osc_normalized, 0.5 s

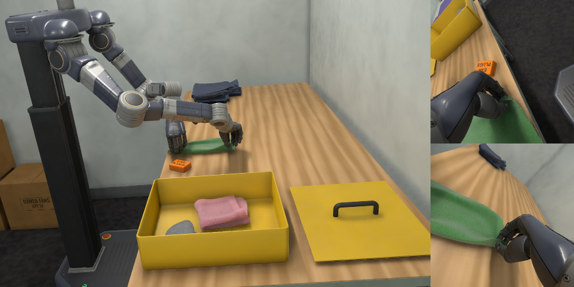R 599 -85 32, 6 20 -98, 26 94 21, 1, tips 19 44 121, 21 60 125, 4 59 124, -13 56 122, -28 58 110. L 378 -84 31, -2 17 -98, -10 98 17, 1, tips 18 -40 123, 20 -57 126, 4 -55 125, -12 -50 122, -27 -51 109. Base. Camera 609 -1552 639, -4 93 -38, 100 1 -8

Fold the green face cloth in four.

[0.007, -0.038, 0.006, -0.023, 0.018, 0.000, 0.68, -0.010, -0.157, 0.048, 0.004, 0.089, 0.022, -0.001, 0.051, 0.016, 0.000, 0.053, 0.000, 0.000, 0.053, 0.000, -0.008, -0.033, 0.008, -0.019, 0.005, 0.000, 0.59, -0.017, 0.189, 0.052, 0.011, -0.128, 0.029, -0.003, -0.101, 0.016, -0.003, -0.089, -0.001, 0.003, -0.085, 0.000, 0.000, 0.000, 0.000]
